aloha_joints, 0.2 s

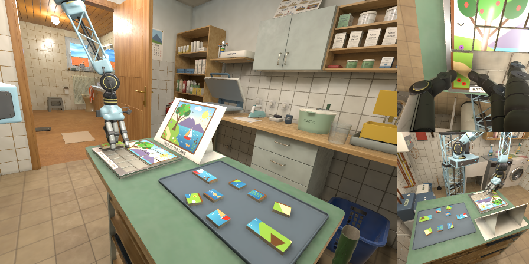R joints -38 46 -27 123 55 23 71, 562 140 58, -1 0 -100, -25 -97 0, 24, tips 0 -25 176, 30 106 172, 0 22 178, -30 94 176. Torso joints 623. Base. Camera 29 -651 363, 84 48 -26, 51 -86 8
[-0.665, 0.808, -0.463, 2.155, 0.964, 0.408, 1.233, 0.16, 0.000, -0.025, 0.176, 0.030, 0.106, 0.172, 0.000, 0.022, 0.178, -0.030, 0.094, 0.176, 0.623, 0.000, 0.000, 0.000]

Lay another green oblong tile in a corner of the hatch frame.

[-0.652, 0.819, -0.446, 2.151, 0.976, 0.395, 1.221, 0.05, 0.000, -0.018, 0.173, 0.030, 0.108, 0.171, 0.000, 0.010, 0.174, -0.030, 0.094, 0.176, 0.623, 0.000, 0.000, 0.000]
